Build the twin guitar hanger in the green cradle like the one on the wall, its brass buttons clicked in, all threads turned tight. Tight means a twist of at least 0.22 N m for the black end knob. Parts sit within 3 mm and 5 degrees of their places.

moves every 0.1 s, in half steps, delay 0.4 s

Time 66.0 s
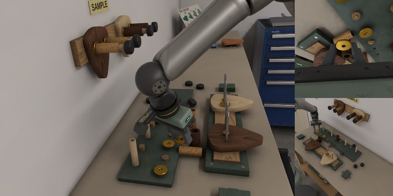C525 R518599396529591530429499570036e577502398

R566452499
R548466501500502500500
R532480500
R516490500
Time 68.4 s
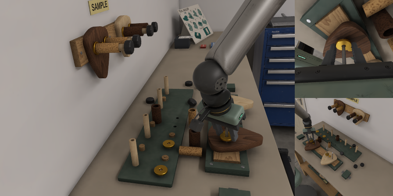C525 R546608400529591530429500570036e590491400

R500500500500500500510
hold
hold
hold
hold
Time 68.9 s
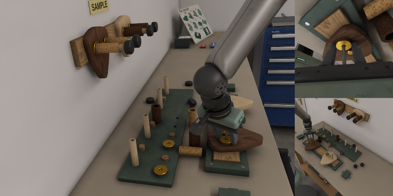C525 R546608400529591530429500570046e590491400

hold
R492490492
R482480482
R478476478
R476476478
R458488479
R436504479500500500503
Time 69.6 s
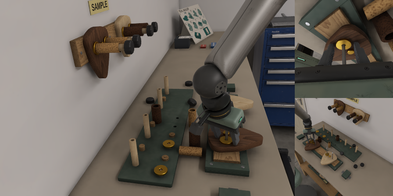C525 R545607398529591530429500570046e590491400

R416514475
R406514471
R402516471
R402516471500500500500
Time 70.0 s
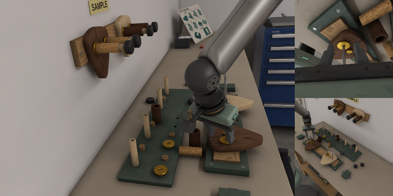C525 R537603394529591530429500570046e585495398

R404516473
R412516475
R434512481
R458508487
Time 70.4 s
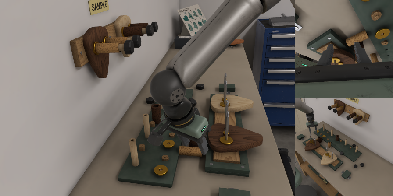C525 R519606388530591530429500570049e574505395

R478502494
hold
hold
hold
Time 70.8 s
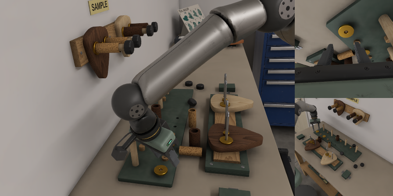C525 R499609382530590530429500570049e561523390

R500516500
R500528498
R498530498
R500524500
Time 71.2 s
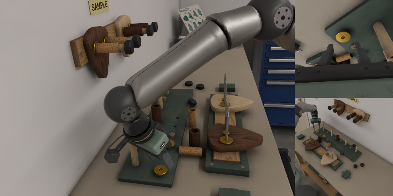C525 R498609381530591530429500570049e561524390

R500514500
hold
R500500500
R500500500500500500460
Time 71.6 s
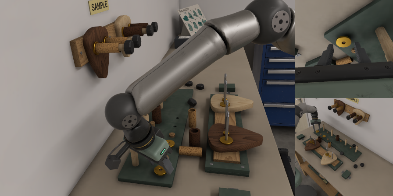C525 R498615381530591530429500570049e559527390

R500500500500500500460
R500500500500500500464
hold
hold
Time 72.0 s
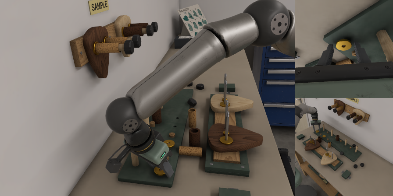C525 R498616381530591530429500570048e559527390

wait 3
R500488500
R504476502500504502500
R518470514498524508500
R534466530496546516500
R549460545496562520500
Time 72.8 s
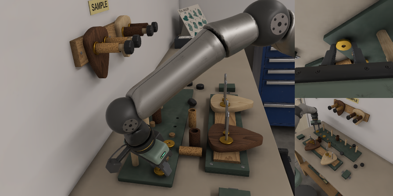C525 R498615381530591530429500570036e559526390

R559456551496572520500
R563454553494576516500
R563454555492576514500
R563454553492576510500
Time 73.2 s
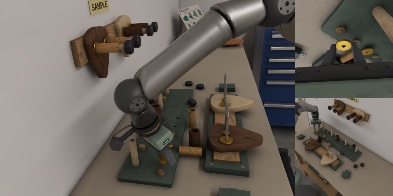C525 R504608387527594519454495589036e567512396

R563454553490578504500
R563454553490576500500
R563454555488576498500
R565454553488576494500
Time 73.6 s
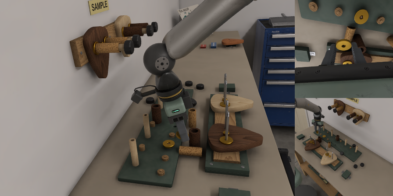C525 R519598399522598499512498599036e584495405

R565458551486576488500
R567466545486574484500
R565474539486568484500
R552484525488552486500
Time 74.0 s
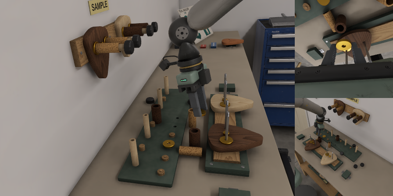C525 R533587411516596479566505575036e600485412

R534494512490534490500
R516500504496516494500
hold
hold
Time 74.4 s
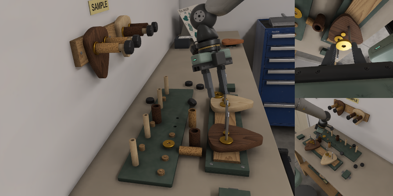C525 R546582420511592462594502533036e612480416

hold
R504500486
R508502472
R508508470
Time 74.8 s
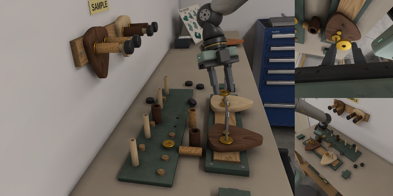C525 R548582420511591459597500526036e613480416

R504516478
R502518488
R502518496
R500532500
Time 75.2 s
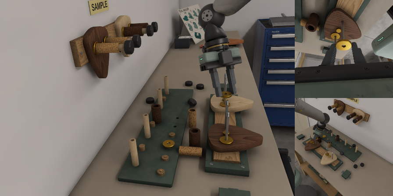C525 R550582416511591460596500526036e615479415

R500550500
R500566500
R500574500
R500570500e448522501
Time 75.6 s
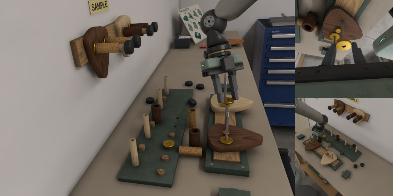C525 R550588414511591459596500526036e612480415

R500558500
R500538500500500500500
R500520500
hold
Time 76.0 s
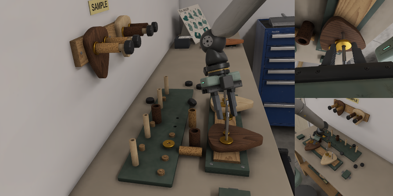C525 R550603414511591459596500526036e602484416

R500500500
hold
hold
R500500500500500500510
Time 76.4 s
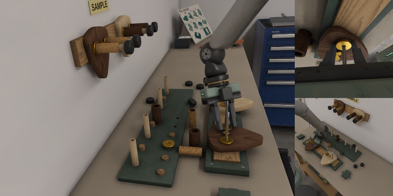C525 R550609414511591459596500526036e598486416

hold
hold
hold
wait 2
R498490512
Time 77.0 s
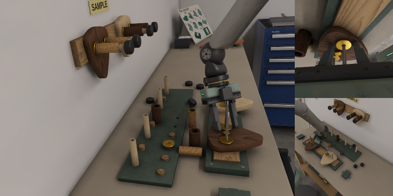C525 R550609414511591459596500526046e598486416

R494480522
R492476528
R488476528
R464484519
R434496509502502502503
R408506501502500504500
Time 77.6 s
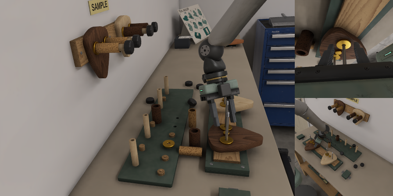C525 R549605418511591459596500526046e599486417

R398508495502496506500
R394514485502490506500
R396518475500486506500
R407520463
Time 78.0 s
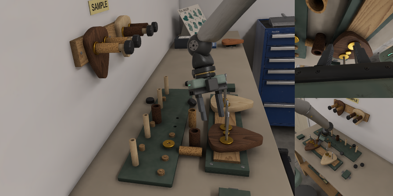C525 R536603420510591460597501526049e592490418

R421520455498502500500
R445516457498510494500
R466512470498512492500
R486506484498508496500
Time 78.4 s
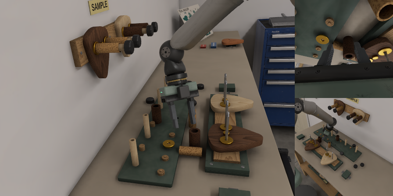C525 R513607415510591461594504533049e577500417

R496502494500504500500
hold
hold
R500514500
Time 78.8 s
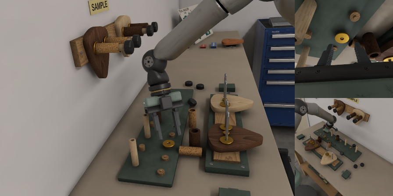C525 R505610408512590459596500527049e571506415

R498526500
R498528500
R500524500
hold
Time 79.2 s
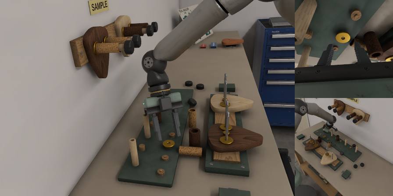C525 R505611408511591459597500526049e571507415

R500504498
hold
R500500500500500500460
R500500500500500500460
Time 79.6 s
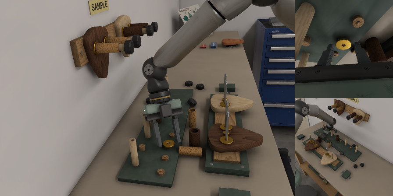C525 R504616408511591459596500526049e569509415

R500500500500500500464
R500500500
hold
hold
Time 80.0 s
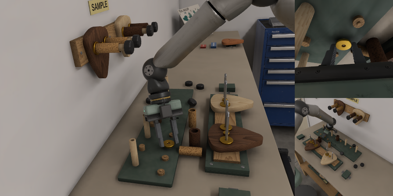C525 R504616408511591459597500526036e569509415

R500488500
R504476504
R518468522
R535466546500498500500
R551464565
R561460573
R563458577500498500500
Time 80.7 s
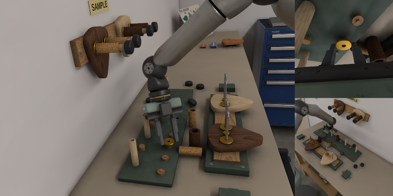C525 R505612409511591459596500526036e571506415

R563458577
R563460577
R563460577498498500500
R565460579
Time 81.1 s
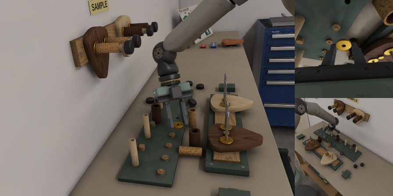C525 R515605421511591459596500527036e578500420

R565460579500498498500
R565460577
R563462577
R565464577
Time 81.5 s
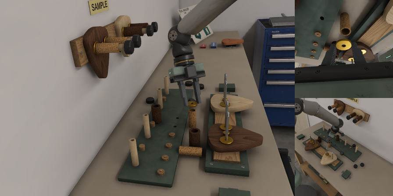C525 R529596438511590459596501528036e588493425

R567466575
R567472571
R565482565500502500500
R551494549500504500500
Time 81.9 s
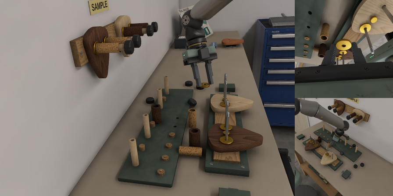C525 R545586458512590459596501529036e598488431

R536500530502504498500
R518502512
hold
hold
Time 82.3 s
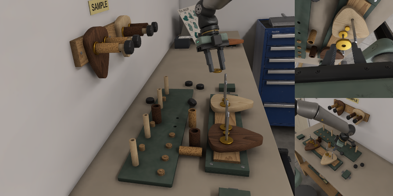C525 R560581473511590459596501528036e604487435

R498500500
R500500498
R502500486
R506502472
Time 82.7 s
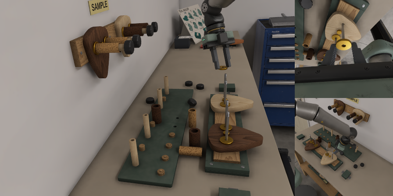C525 R563581476511591459596500527036e604487435

R506510470
R504516478
R502518490
R502518496
R500532500
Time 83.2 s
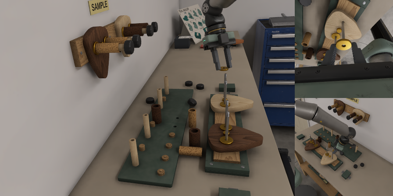C525 R564582472511591459596500527036e606485433

R500548500
R500564500
R500574500e462524517
R500570502e462526517
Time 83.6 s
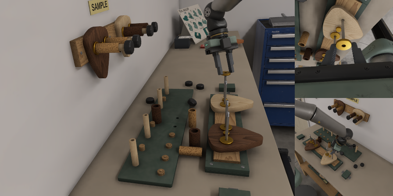C525 R564586470511591459596500527036e605486433

R500558500
R500538500
R500520500
R500508500
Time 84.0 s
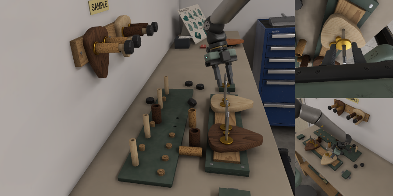C525 R564601470512590459596500527036e597491437

hold
hold
hold
R500498500500500500510
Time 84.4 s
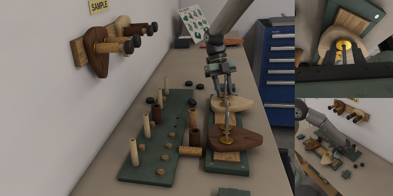C525 R564608470511591459596500527036e594493439

hold
R500500500
hold
hold
hold
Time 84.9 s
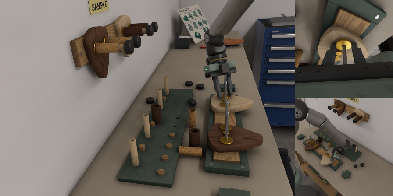C525 R564608470511591459596500527046e594493439

R498490512
R494480522
R494476528
R488476532500498502500
R465478538506486512500
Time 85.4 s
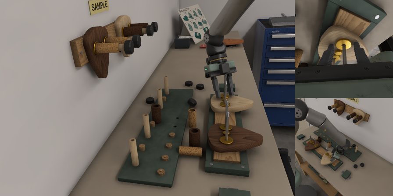C525 R564608471511591459596500527046e594493439

R441484543512470520485
R423484551518460526500
R409484561520454530500
R405484563522450528500
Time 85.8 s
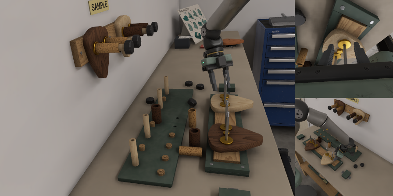C525 R560602478510592461595503531046e595494441

R403484563526450526500
R403482561528450524500
R405482561528450522500
R405484561528450520500
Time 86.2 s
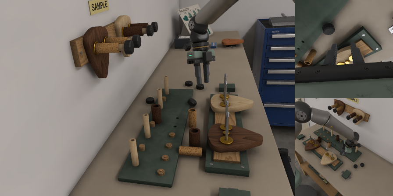C525 R541599490501597476577515562031e591497444

R413484557528454516500
R433486543522464512500
R456490527516474508500
R480494514510486504500
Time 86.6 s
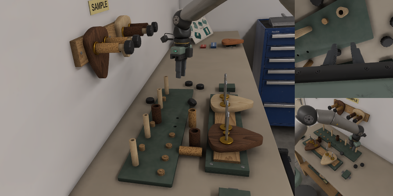C525 R520595504489599495545510589031e586503448

hold
hold
hold
R500520498
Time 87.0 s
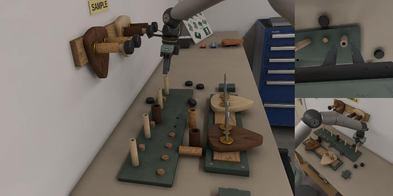C525 R509592510483599504525500597031e583507450

R500538498
R498542498
R500534500
R500528500
R500526500
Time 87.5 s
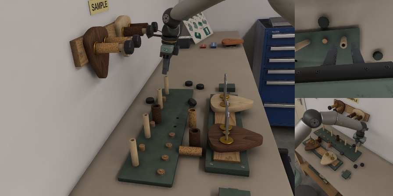C525 R509595510483598504525500597031e582508451

R500516500
hold
hold
R500498500500500500469
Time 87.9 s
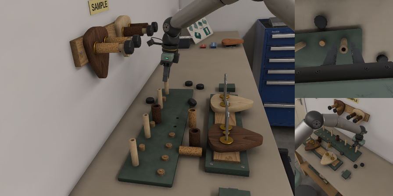C525 R509603510483598504525500597031e581510452

hold
hold
hold
hold
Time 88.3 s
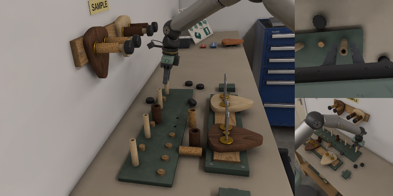C525 R509604510483598504525500597030e581510452

hold
R500480500
R504460496
R522456482
R544460467
R563456453
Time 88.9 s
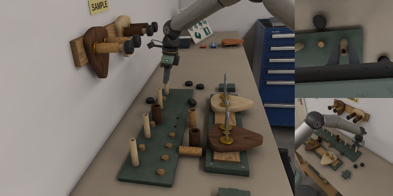C525 R509602510483598504525500597018e581509452

R573452445
R577452443
R579452443500500500500
R579452443
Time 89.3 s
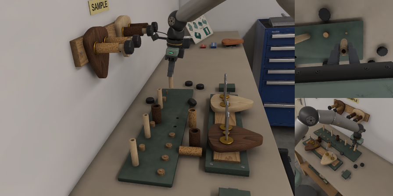C525 R518593503483598505525500597018e590499445

R579452443
R577452443
R577452443
R575456443
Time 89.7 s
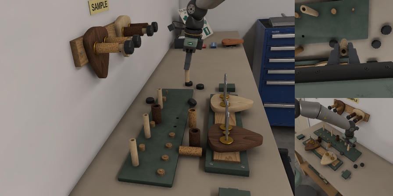C525 R535582491482598505525500597018e606485433

R571462447
R555474461498500498500
R536484475
R516494488
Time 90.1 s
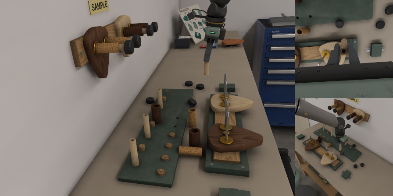C525 R552572478482598505525500597018e626477421

hold
hold
R500500500
R502502500
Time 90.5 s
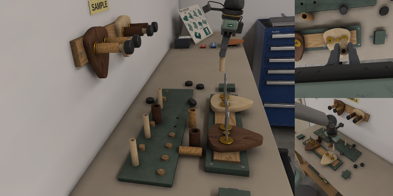C525 R561567472483598504525500597018e635476415

R510510498
R518516496
R514516496
R504518500
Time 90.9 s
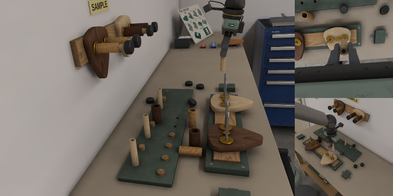C525 R561568472483598504525500597018e635476415

R500530502
R500546500
R500562500
R500570500
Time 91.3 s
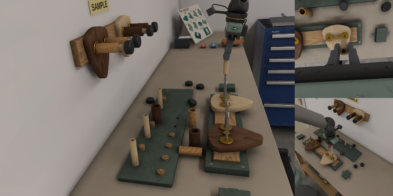C525 R564572471483598504525500597018e636476415

R500568500
R500556500
R500536500
R500518500
